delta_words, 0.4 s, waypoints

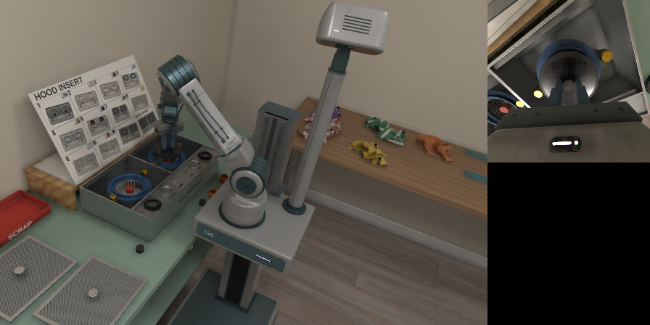R -185 860 1326, -1 100 -1, 76 1 65, 25. Base. Camera 1834, 9 56 83, 99 -16 0

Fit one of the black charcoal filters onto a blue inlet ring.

R left 1 down 3 close 24 B500500500
